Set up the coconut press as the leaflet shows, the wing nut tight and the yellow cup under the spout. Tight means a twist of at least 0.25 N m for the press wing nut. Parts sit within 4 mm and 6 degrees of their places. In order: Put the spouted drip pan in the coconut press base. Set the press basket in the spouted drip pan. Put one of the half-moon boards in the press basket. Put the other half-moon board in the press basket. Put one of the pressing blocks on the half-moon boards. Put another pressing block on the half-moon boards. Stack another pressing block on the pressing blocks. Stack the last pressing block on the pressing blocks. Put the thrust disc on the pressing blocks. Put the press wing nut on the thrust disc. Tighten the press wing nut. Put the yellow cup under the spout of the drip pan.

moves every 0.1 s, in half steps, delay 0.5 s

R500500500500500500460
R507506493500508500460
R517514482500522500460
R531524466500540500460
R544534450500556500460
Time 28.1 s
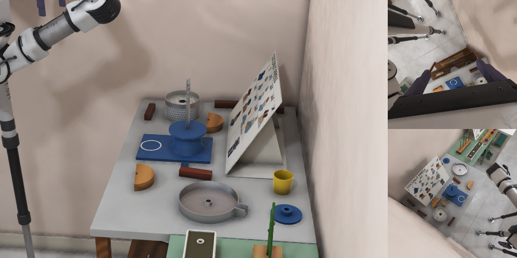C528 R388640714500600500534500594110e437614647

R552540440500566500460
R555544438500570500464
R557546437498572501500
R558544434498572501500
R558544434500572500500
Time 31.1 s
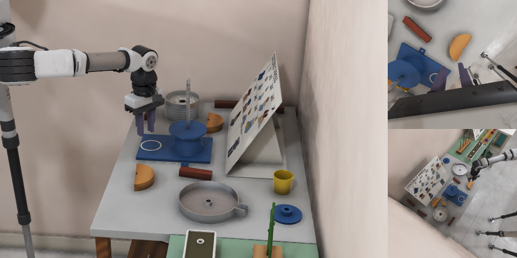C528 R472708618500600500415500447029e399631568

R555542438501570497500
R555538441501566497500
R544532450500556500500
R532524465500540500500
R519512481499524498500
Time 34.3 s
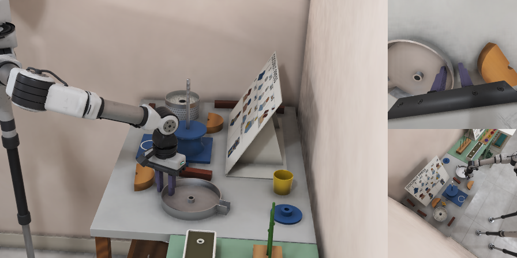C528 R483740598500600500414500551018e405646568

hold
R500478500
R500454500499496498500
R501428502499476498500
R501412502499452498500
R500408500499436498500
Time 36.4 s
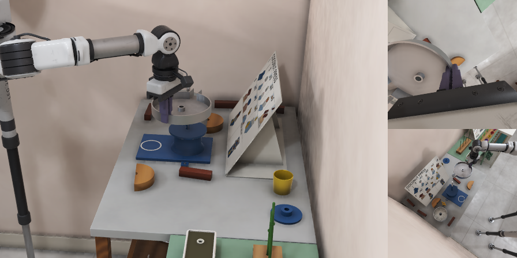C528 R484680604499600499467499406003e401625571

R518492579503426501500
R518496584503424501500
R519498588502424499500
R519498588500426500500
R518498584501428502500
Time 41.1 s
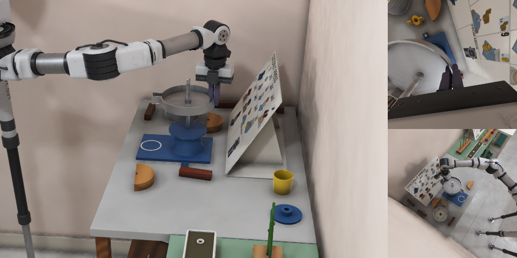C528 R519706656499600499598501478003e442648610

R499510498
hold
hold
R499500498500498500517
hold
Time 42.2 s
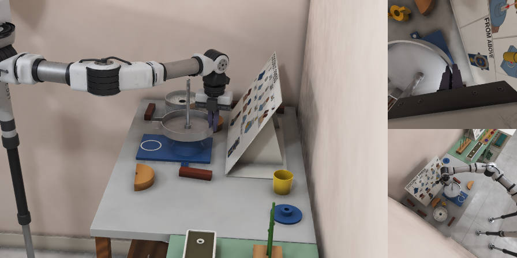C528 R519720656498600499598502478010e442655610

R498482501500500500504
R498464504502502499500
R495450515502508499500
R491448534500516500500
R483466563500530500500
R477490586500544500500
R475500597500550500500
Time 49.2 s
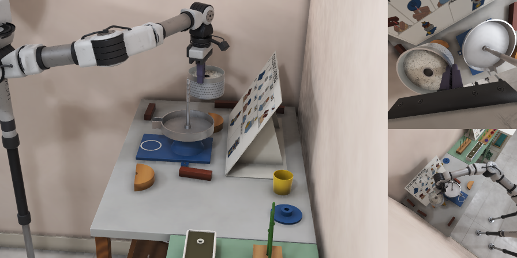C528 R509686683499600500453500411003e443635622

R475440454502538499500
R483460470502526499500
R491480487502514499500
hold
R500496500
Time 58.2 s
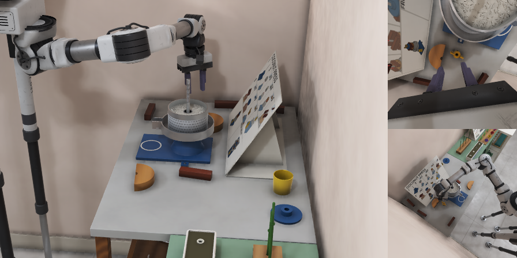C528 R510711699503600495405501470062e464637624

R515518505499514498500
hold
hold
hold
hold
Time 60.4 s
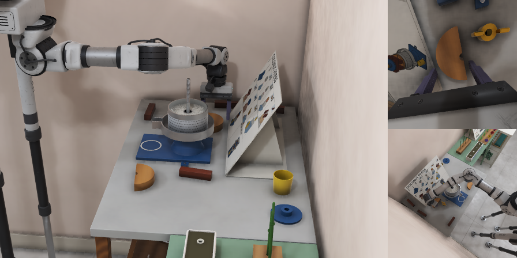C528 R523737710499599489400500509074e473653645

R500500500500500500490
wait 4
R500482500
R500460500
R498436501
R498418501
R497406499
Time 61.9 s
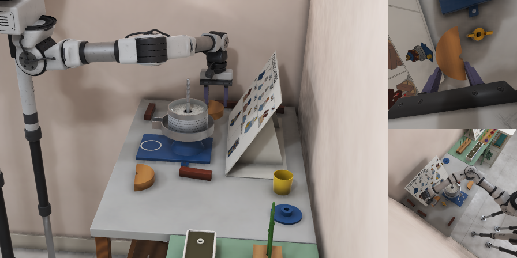C528 R523719710500599490400500509055e472644644

R475454424
R472478409
R469492404
R470498405
R470502410498498501500
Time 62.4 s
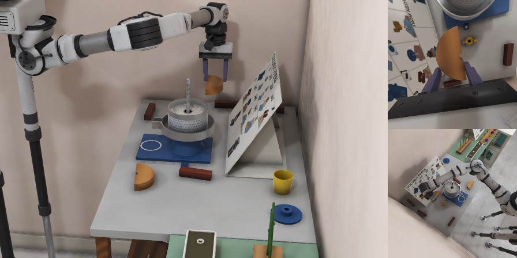C528 R520693700499599490400500509055e467631636

R473502417
R480500436
R486500457
R493500478
hold
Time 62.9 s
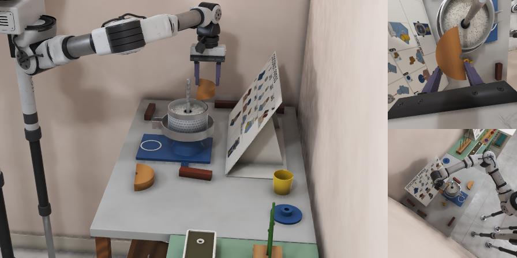C528 R513692677499599490400500508055e455627614

hold
hold
hold
hold
hold
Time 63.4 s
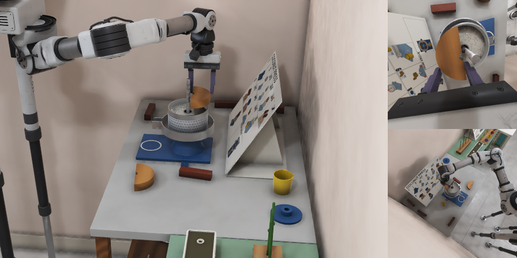C528 R510692667499599489400500508055e449626607

R487504494
R477510491
R483516492
R493520497501498502500
R500522500
R500520500500500500500
R502522499
R502524499
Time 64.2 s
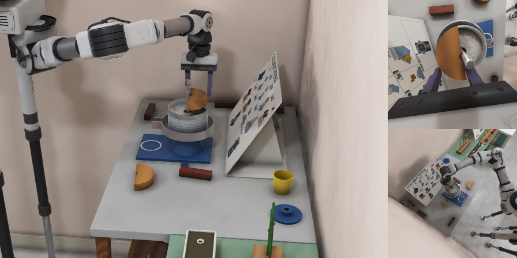C528 R506694665499599489400500508055e447627605

R503518501
hold
hold
R500502500500500500512
hold
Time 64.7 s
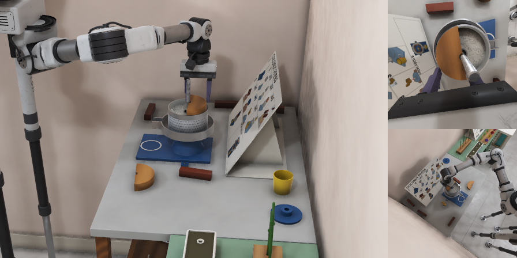C528 R507700665499599490400499507055e448630604

hold
hold
hold
hold
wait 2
R498470497502500499509
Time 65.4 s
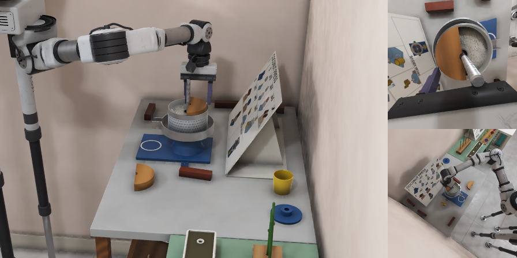C528 R507701666499599490400499507067e448630604

R491440489e478478488
R468440468503498501500e458480468
R448460445507496500500
R446492428509496499500
R448522419508496502500
R449538417508496502500
R449542417510494501500
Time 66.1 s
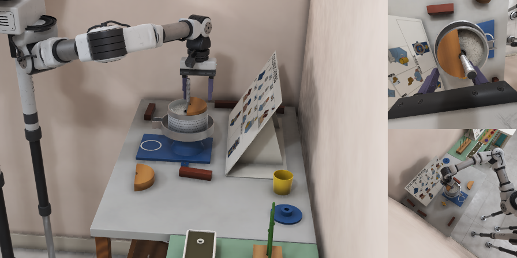C528 R504691662499600491400500507076e443626601

R449542417509494499500
R450544418507496500500
R450550423507496500500e415544464
R451556427507496500500e416550469
R449564433506498501500
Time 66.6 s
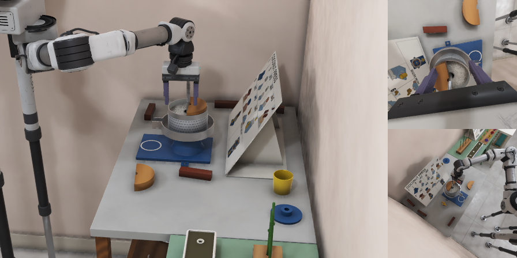C528 R489696641500600500400500502076e420631583

R451570439506498501500
R455574448506498501500
R459574455503498501500
R469560467
R478540481500500500500
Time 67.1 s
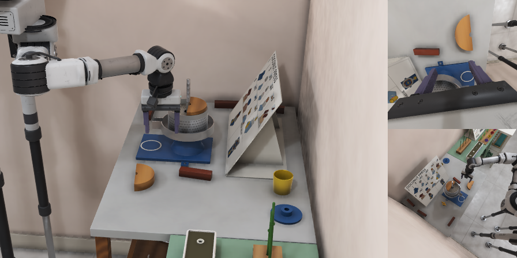C528 R477708622500600507400500499076e396643573

R490520492
R498506497500500500500
hold
hold
hold
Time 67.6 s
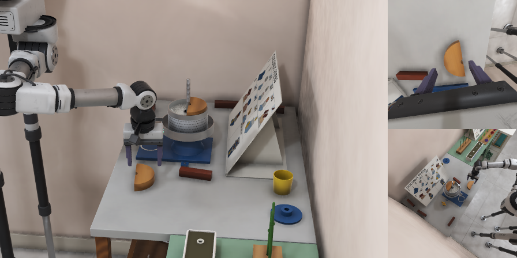C528 R466726611500599510400500497076e383652572

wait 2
R503516498
R506530494
R507534496
R504532500
R502520499
hold
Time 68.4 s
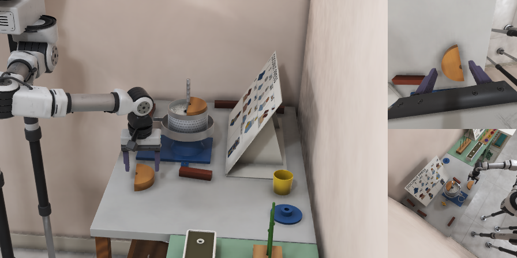C528 R466729610500599510400500497076e383653572

R500500500
hold
R500500500500500500460
R500500500500500500460
R500500500500500500460
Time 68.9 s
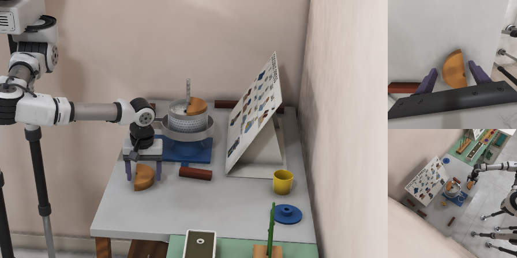C528 R467736609500599510400500497076e385657571

hold
R500500500500500500460
R500500500500500500460
R500500500500500500490
R500500500500500500490
R500500500500500500490
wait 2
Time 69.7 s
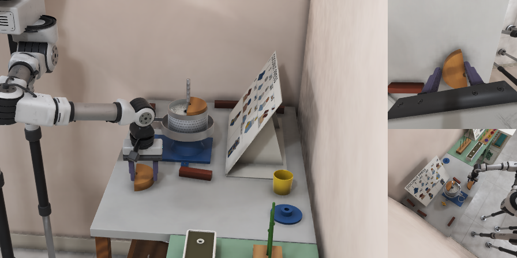C528 R467736609500599510400500497055e385657571

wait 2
R498480501
R499460506500496500500
R495446525500478500500
R489444550500456500500e510478501
R487448568500440500490
R485456576501432502490
R483458577501428502490
R485458576500428500500
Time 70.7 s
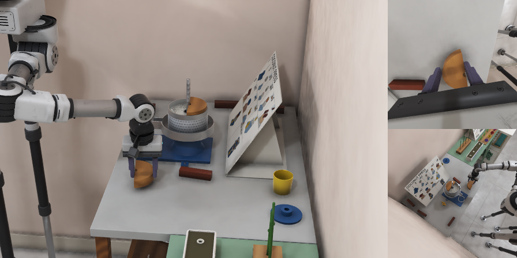C528 R466728611499599510400500490054e385653572

R488456574502428499490
R492460565501432502460
R496476538501460502461
hold
hold
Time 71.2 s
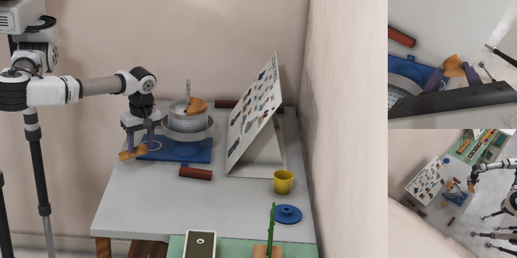C528 R462715631494600507426500433043e394647573

R500500500500500500500
hold
R500500500500500500540
R500500500500500500540
R500500500500500500540
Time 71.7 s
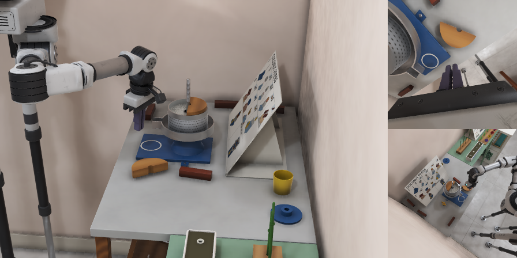C528 R461710640491599506451500413000e401644574

R500500500500500500540
R500500500500500500540
R500500500500500500540
R500500500500500500540
R500500500500500500534
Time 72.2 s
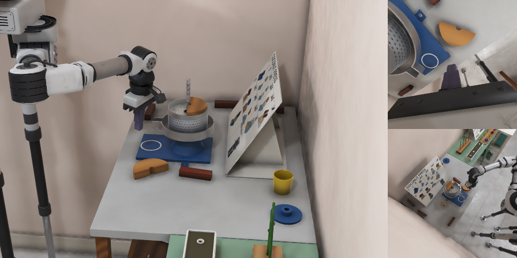C528 R461710640491599505451500413000e402644574

hold
hold
hold
hold
R503508493499486498500
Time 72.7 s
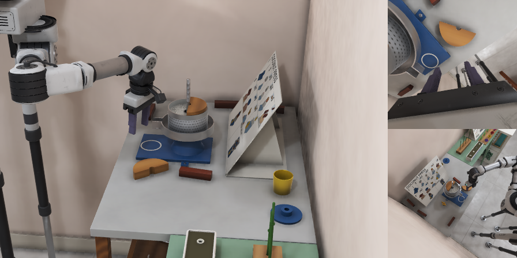C528 R461710640491599505451500413071e401644574

R509518487497470495500
R513530480496452491500
R517536475497438488500
R519540474497430485500
R519542474499428484500
R517542475500428486500
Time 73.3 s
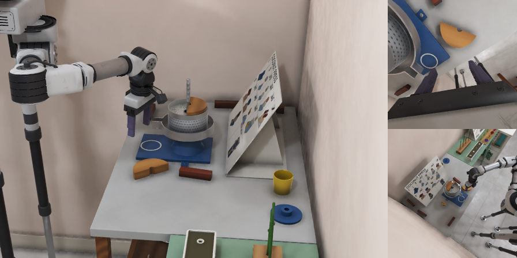C528 R462712638492600504461500408076e402645574

R518538476501434487500
R514528481503448491500
R509520487503464493500
R504510495501482494500
R502502499
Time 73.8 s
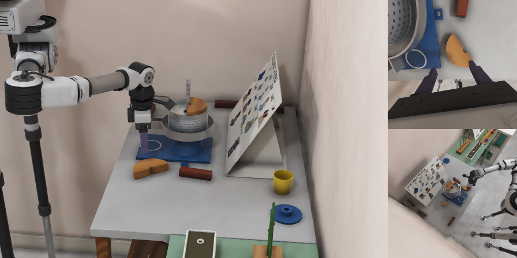C528 R467723632504600501524500403076e396653572

hold
hold
hold
hold
hold
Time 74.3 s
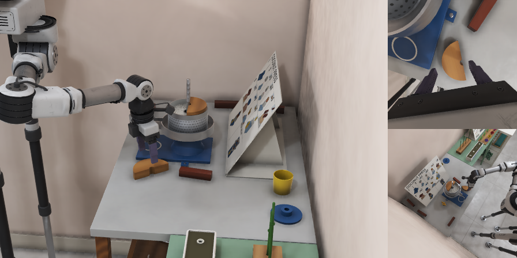C528 R469727629509599505550500414076e392656572

R490508495
R482516490
R475524487500498500500
R472530487
R481528489
R492524495
R499514498
R500506500
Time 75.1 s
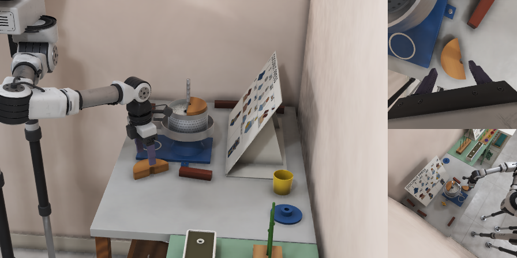C528 R466730627509599505551500414076e388657571

hold
hold
R500500500500500500460
R500500500500500500460
R500500500500500500460
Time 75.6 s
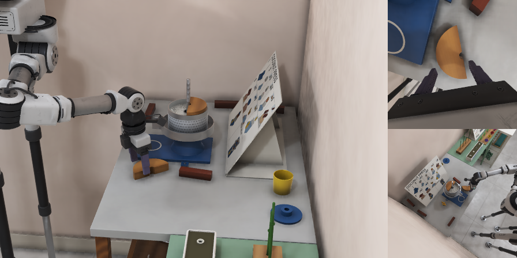C528 R463735626509599505551500414076e385660571

hold
R500500500500500500460
R500500500500500500490
R500500500500500500490
R500500500500500500490
R500500500500500500490
hold
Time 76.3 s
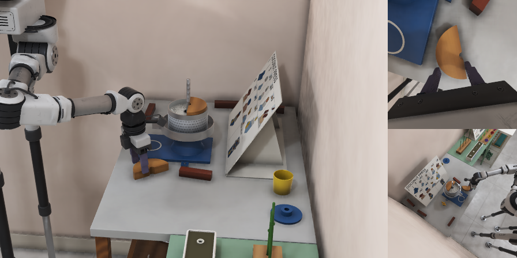C528 R463735626509599505551500414054e385660571

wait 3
R500478500
R500454500500498500500
R501430502500488500500e493468500
R501410502501478502500e494458502
R501398502501472502500e495452503
R500394504500466500500
R504392507500462500500
R511396514501458502500
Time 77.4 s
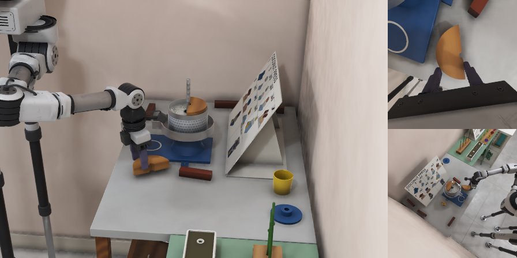C528 R463729626509599505553500415054e385655571

R529410534501452502500
R546428553500448500500
R560460568500452500500
R569490577500456500500
R569506577500462500500
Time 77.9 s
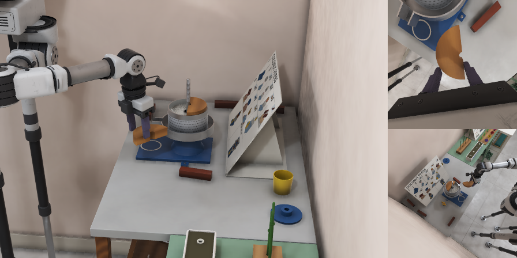C528 R464698627506599508579500438053e386642573

R563512571502468499500
R547512555502474499500
R534508538501482497500
R516504518
R505502504500498500500
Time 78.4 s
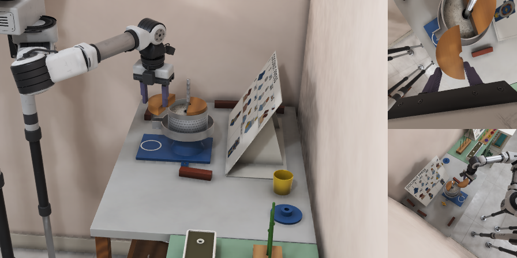C528 R480689645501600510597502477053e414638579

R500500500
hold
hold
hold
hold
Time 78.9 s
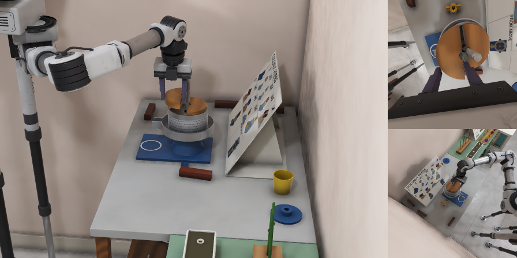C528 R488691654500599510600501492053e425640583

R506498501500500493500
R512498504501500487500
R513502506500500486500
R510506505500500488500
R506512501500500493500
R502516499
R500520500
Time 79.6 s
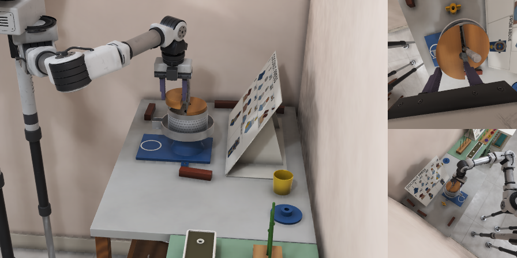C528 R489691654503599510600498492053e425640583

R500520500
R500522500
R500522500
R500514500
hold
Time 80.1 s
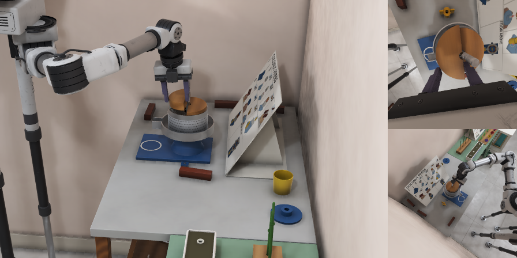C528 R490694655510599510599491491053e424642582

hold
hold
R500500500500500500512
hold
hold
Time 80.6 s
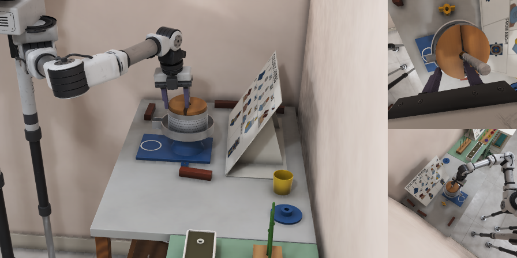C528 R490699655510599510599491492053e424644582

hold
hold
hold
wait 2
R504500500500500496500
R509498499498500494500
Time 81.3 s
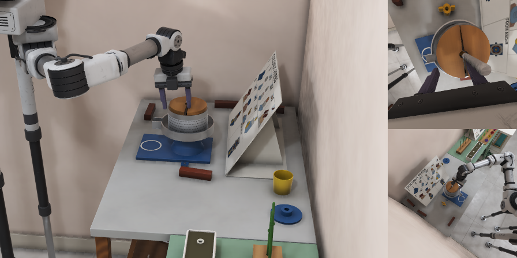C528 R490699655510599510599491492065e424644582

R508498497500500496500
R506500498
R506500498
R505500497
R504500495
R502500496
R501500497
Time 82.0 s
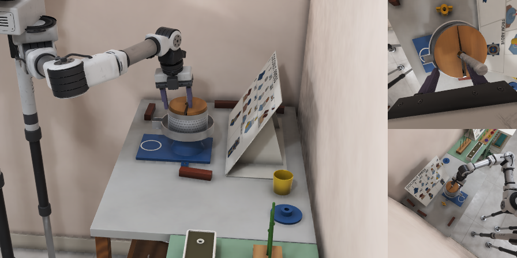C528 R492698655513599510599487492065e424644582

R501500497499500498500
hold
hold
hold
R502500499
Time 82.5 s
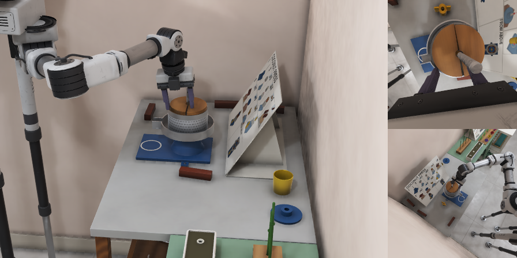C528 R493698654513599510599487492065e424644582

R503500498
R502500496
R502500496
hold
hold
hold
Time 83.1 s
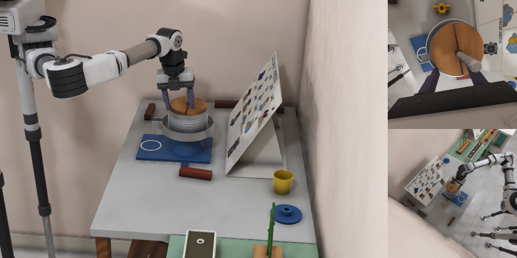C528 R493698653514599510599487492066e424644582

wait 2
R498472504500504500540
R500446512498512501540
R516446532497536502540
R536462553496560505540
R547472565494570506529
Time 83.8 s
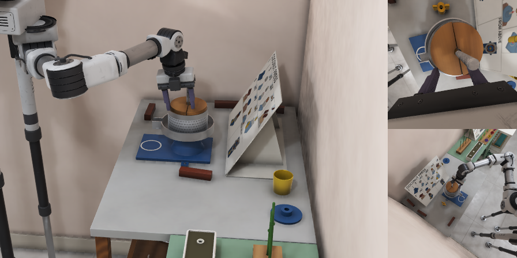C528 R493698653514599510599487491065e424644582

R547478570493572507500
R545486573495574508500e586482582
R546498575497574507500e586512582
R546516580497572507500e580516587
R547528584498570508500e571508595
